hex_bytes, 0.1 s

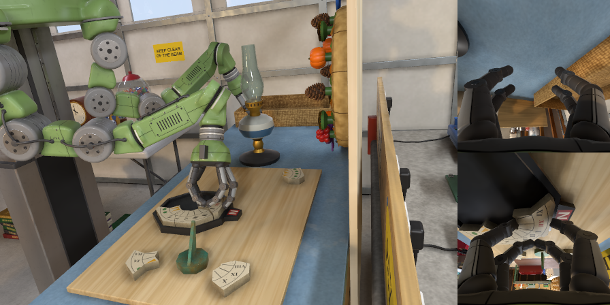R -95 392 760, -14 90 -41, 94 0 -33, 48, tips 18 -31 146, 18 33 146, -18 7 141, -18 -7 141. L 53 322 1362, 40 90 14, -17 -8 98, 68, tips 18 42 147, 18 -42 146, -18 -42 146, -18 42 146. Base. Camera 446, -4 34 94, 99 12 0

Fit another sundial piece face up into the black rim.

805801809800800800B818007B880D8008678148008128078007EE80680080080080080080075E800800800800800800800800800800800800800800800
